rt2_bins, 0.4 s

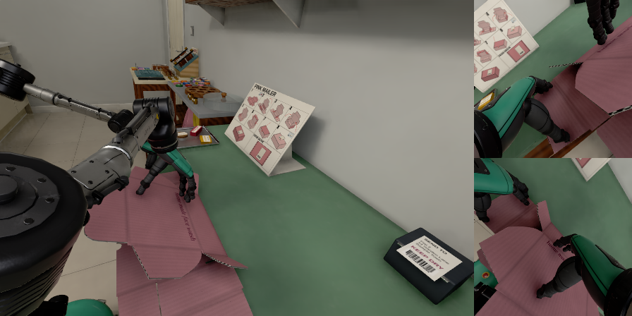R 435 44 92, -43 -8 -90, 88 16 -44, 96, tips 16 -12 123, 21 106 124, 5 113 125, -13 107 122, -28 104 102. L 467 222 16, 3 -15 -99, -98 21 -6, 96, tips 16 14 121, 21 -106 124, 4 -105 125, -13 -107 122, -28 -104 102. Base. Camera 375 -423 457, 43 76 -49, 89 -44 9

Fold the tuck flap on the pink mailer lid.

0 105 103 185 131 108 127 0 127 128 128 128 128 128 127 123 128 128 128 128 128 128 128 128 128 128 128 128 128 16 128 128 128 128 128 128 128 128 128 128 128 128 128 128 128 128 128 128
